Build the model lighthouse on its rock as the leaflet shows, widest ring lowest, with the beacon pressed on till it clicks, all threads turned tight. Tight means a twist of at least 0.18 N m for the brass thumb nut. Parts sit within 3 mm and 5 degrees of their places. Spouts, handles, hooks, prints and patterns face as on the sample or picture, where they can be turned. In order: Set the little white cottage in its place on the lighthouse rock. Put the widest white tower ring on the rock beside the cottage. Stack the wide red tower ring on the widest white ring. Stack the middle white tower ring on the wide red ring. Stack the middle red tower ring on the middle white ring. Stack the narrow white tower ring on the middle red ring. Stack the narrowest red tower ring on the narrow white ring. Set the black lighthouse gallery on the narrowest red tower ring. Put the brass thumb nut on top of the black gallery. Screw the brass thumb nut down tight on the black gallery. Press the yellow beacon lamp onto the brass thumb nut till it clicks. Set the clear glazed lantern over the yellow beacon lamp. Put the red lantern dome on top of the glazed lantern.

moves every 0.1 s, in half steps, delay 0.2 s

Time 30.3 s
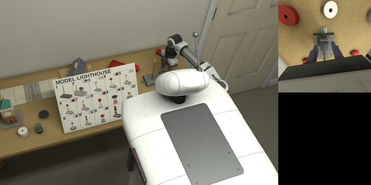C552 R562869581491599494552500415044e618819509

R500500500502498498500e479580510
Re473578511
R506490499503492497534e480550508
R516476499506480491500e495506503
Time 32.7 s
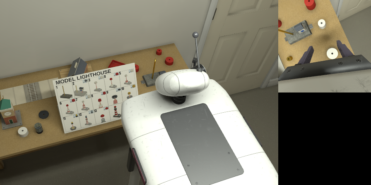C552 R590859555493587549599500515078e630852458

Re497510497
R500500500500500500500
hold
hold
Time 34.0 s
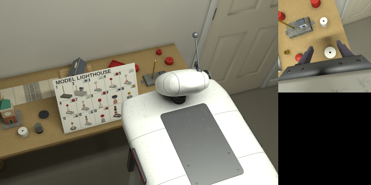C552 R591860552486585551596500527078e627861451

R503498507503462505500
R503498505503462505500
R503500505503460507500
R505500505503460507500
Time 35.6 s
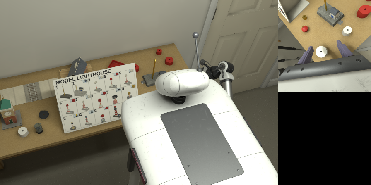C552 R596862553435575510519504598078e630851463

R506510489501462506500e512440521
R504512489503462507500e509444524
R506514489503464505500e504456528
R505516487503468503500e502466521
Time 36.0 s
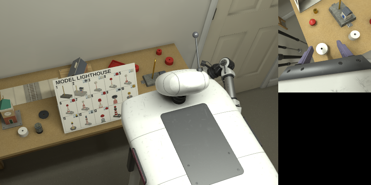C552 R597863551432573492491503600078e633840467

R502528482502480502500e503474505
R500538480e505480487
R501528486
hold
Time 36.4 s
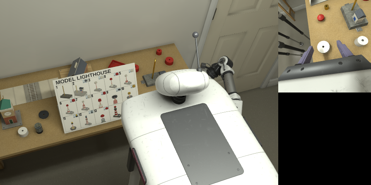C552 R598867548433571478469500595078e634832470

hold
hold
hold
R487520495
R478540489
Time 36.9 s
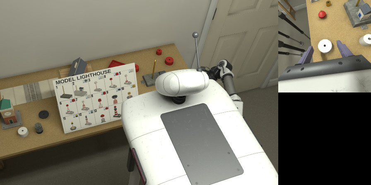C552 R598871547433571478469500595078e634831469

R480550489
R491544494
R497528497
hold
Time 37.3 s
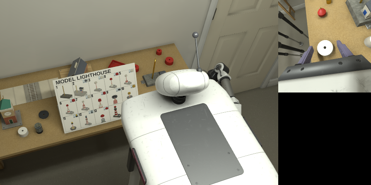C552 R595877545433571478469500595078e634835467

hold
hold
R500500500500498500471
hold
R500500500500500500500
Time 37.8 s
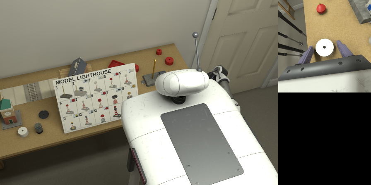C552 R594881545433571478469500595078e634837467

hold
hold
hold
hold
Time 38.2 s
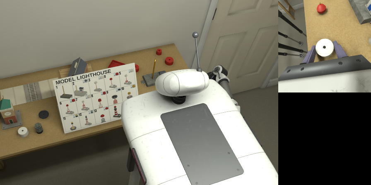C552 R594881545433571478468500595057e634837467

hold
R496474509500502500490
R489446520500506500500
R479420532500508500500
R469408540500510500500
R457404546500510500500e498446538
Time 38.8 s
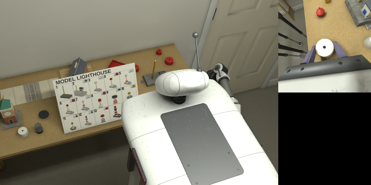C552 R593876547433571479470500595057e634834468

R449408548500510500500
R442414551500510500500
R437420554500510500500
R435424556500508502500
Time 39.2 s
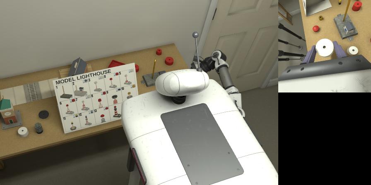C552 R583854557432571484478500597057e633822478

R432428557502506502500
R432434557
R433444555500502500500e467458567
R445464547
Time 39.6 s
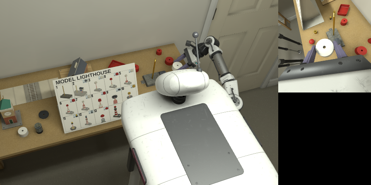C552 R571840567431571487482500598057e630816487

R460484534
R482496519
hold
hold
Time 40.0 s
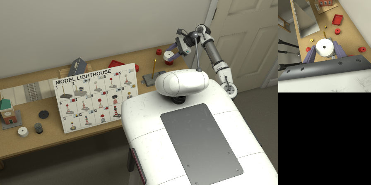C552 R559832577431571488483500599057e624810498

hold
hold
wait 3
R478498495
R455496490
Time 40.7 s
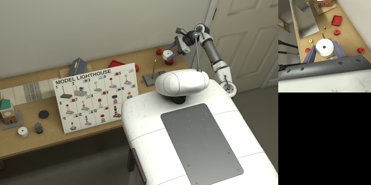C552 R559832578430571488483500599057e624810499

R439496487
R435498486
R444502486
R459506489
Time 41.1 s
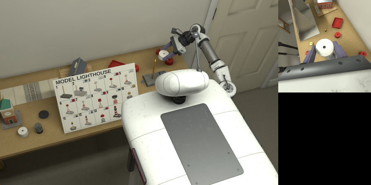C552 R549831576431571488483500599057e623810500

R478506495
hold
R500500500
hold
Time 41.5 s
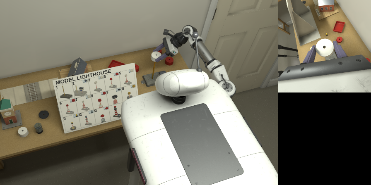C552 R542832574430571488483500599057e622810501

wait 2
R502504500
R502508500
R500512500e500498500
R500514500
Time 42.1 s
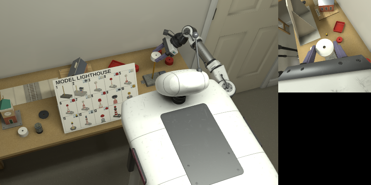C552 R542833574430571488483500599057e623810501

R500514500
R500514500
R500512500
hold
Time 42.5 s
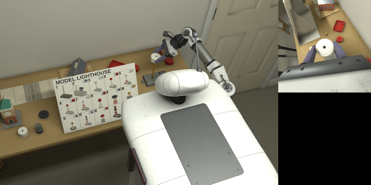C552 R542835574430571488483500599057e623811501

hold
hold
R500524500
R500552500
R500580500
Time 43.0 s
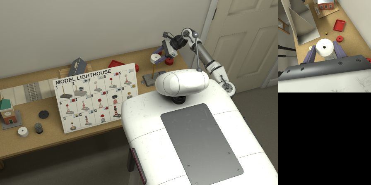C552 R542837574430571488483500599057e623811501

R500594500
R500602498
R500602498e500546498
R500598498e501542494
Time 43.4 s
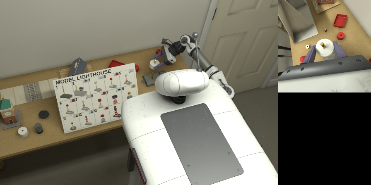C552 R542851574430571488483500599057e624820500

R500588498e498538498
R500566498
R500542498
R500520498
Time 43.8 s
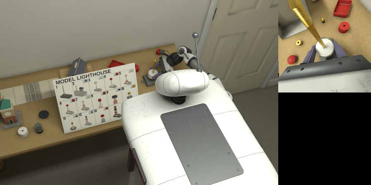C552 R542872574430571489484499599057e624829499

R500506498
hold
hold
R500502498500498500513
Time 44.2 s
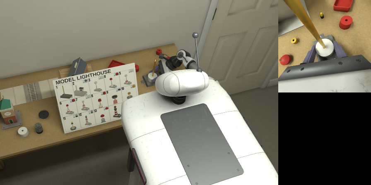C552 R542877574430571488483500599057e624832499

hold
hold
hold
hold
hold
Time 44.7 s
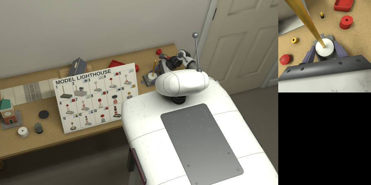C552 R542878574430571488483500598068e623832499

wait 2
R518482510
R539462521500502500504
R555446538500512500500
R560440552500524500500
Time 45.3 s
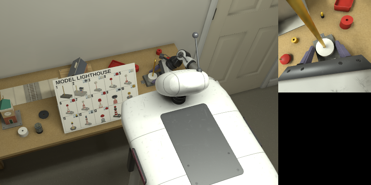C552 R543876575430571488482500598070e624832499

R567444570500532500500
R569456578500536500500
R567482586500536500500
R566506592500534498500
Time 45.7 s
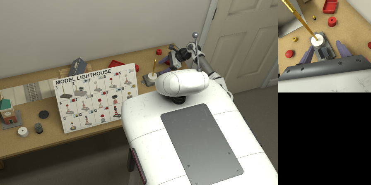C552 R556864585429571498497500600074e624826499

R561526589500522498500
R552536581500510500500
R536540559
R521538535
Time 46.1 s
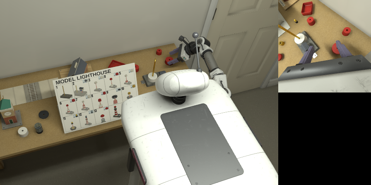C552 R570864603431571513519500598074e621825505

R509526514
R503510505
hold
hold
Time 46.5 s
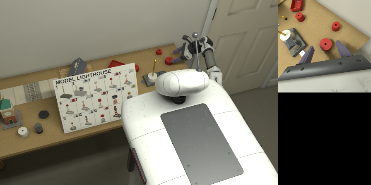C552 R575871612430570514520500598074e615829512

hold
R483518504
R468536507
R468550505
R483548502e493518505
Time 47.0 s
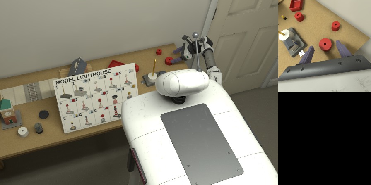C552 R574872612431571514520500598074e615829513

R494530501
hold
hold
hold
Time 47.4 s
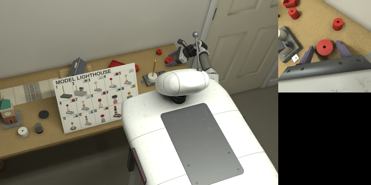C552 R570881613431571514520500598074e613833514

hold
hold
R500500500500500500471
hold
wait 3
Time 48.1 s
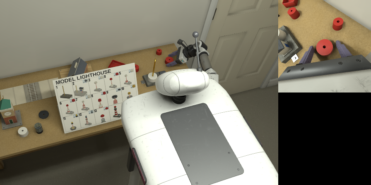C552 R570881613431571514520500598067e613833514

hold
hold
R500500500500500500490
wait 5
R498474498500496500500
R497448493500492500500
R491422486500488500500
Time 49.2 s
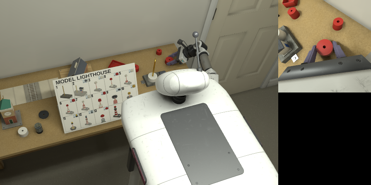C552 R570881613431571514520500598052e613833514

R482410480500486500500
R473402474500484500500
R468402469500484500500
R463408461500484500500
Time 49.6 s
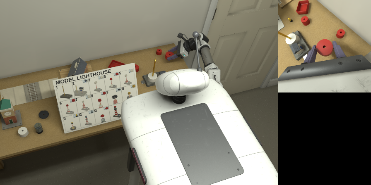C552 R567864610430571508511500599052e614826514

R459414454500484500500e509454488
R456422446498484502500e509454486
R454428437498482502500e513466478
R452436428500482502500e515470477
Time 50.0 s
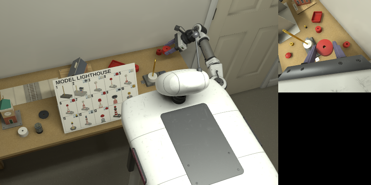C552 R559845601430571500500499600052e615816512

R451446424500484500500e519476469
R450462420500486500500e518484471
R454478420500486502500e518490471
R466498438e518502473
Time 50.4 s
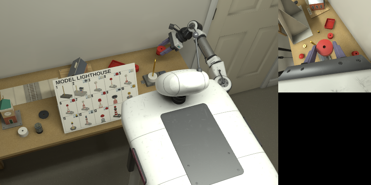C552 R548832584430571491487500599052e620809505

R478510458498496502500
R488510481
R497504493500500500500
R500500500
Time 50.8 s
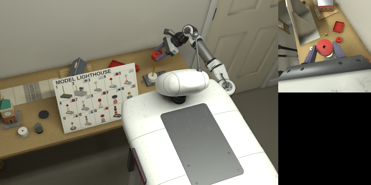C552 R542832574430571488483500599052e622809501

hold
R500502500
R502506500
R502508500
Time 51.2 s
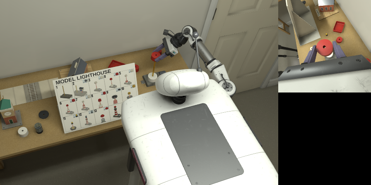C552 R542832574430571488483500599052e622809501

R500510500
R500512500
R500514500
R500514500
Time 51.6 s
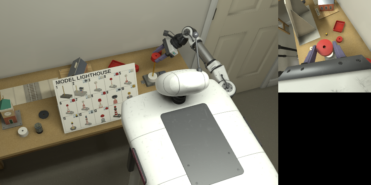C552 R542834574430571488483500599052e623810501

hold
hold
R500500500
hold
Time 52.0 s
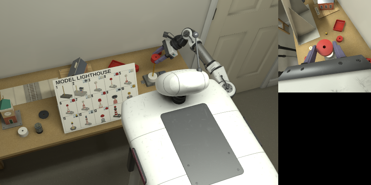C552 R542836574430571488483500599052e623811501

R500504500
R500522500
R500546500
R500572500
R500588500
R500596500
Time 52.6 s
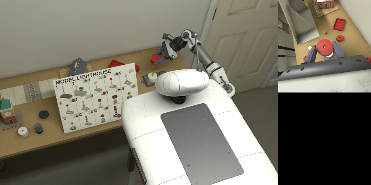C552 R542841574430571488483500599052e623814500

R500596498e500544498
R500584500e501536496
R500566500e501526496
R500546498
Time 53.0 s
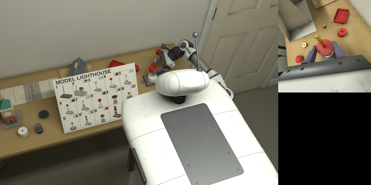C552 R542860574430571488483500599052e624824500

R500526500
R500514500
hold
hold
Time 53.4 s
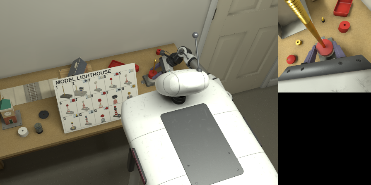C552 R542871574430571488483500599052e624829499

R500504500500500500513
hold
hold
hold
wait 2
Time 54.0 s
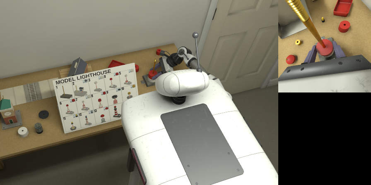C552 R542871574430570488483500599055e624829499

hold
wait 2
R507474504500504500500
R513446507500510500504
R496418507500516500500
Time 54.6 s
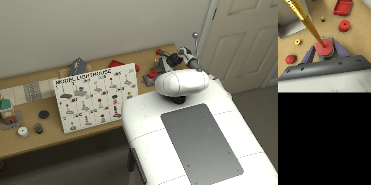C552 R542872574430571488483500599065e624829499

R470406506500520500500
R447404501500520500500
R437408497500520500500
R428412491500520500500
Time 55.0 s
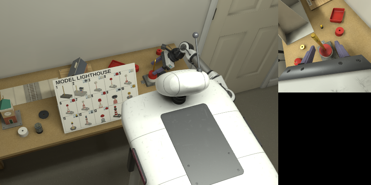C552 R541857576429571496493500600065e625821498

R425414488500520500500e487424505
R422420481500520500500
R423424477500522500500
R420428473500522502500
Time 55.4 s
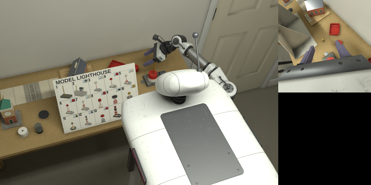C552 R526838574430571506508500600069e623807499

R419430468500520502500
R418434464500520500500e470438506
R417438460500520500500e471462518
R416442453500520500500e470476526
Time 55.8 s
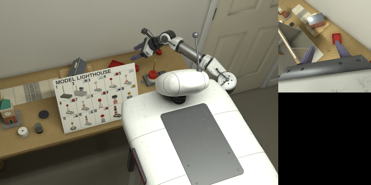C552 R510822568431571516523500597069e618790499

R417448449500520500500e464478533
R416456445500522500500e457478538
R417460441500522502500e450476542
R415468437498522502500e441476547
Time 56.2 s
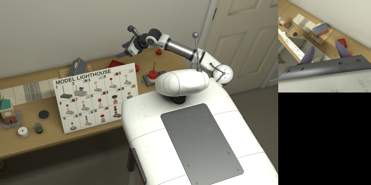C552 R492810558435571526537499593069e611783504

R416476435498520500500e429476554
R417486431500520500500e416480558
R417492429500522500500e405484561
R418500427500522500500e388488562
